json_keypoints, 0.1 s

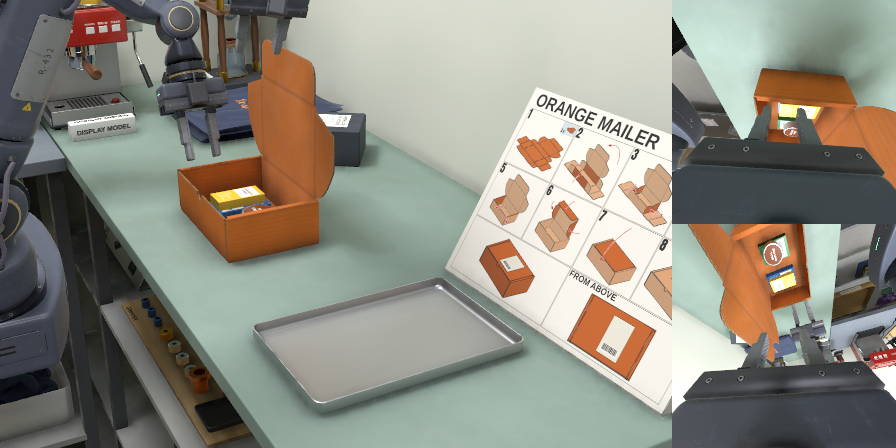R 505 -51 319, 3 52 -86, -97 21 10, 44. L 462 118 103, 0 -42 -91, 100 0 0, 35. Base. Camera 4 -1289 625, 41 81 -41, 89 -45 0
{"right": {"points": [502.3, -112.5, 422.1, 536.6, -57.4, 316.1, 473.9, -43.6, 322.6]}, "left": {"points": [462.1, 168.8, 211.4, 489.4, 118.0, 102.5, 433.9, 118.1, 102.8]}, "base": [0.0, 0.0, 0.000]}

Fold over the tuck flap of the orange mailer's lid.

{"right": {"points": [543.5, -120.7, 423.3, 571.6, -52.3, 323.4, 507.2, -51.1, 327.0]}, "left": {"points": [462.1, 168.9, 211.4, 489.3, 118.1, 102.6, 433.8, 118.2, 102.8]}, "base": [0.0, 0.1, 0.000]}
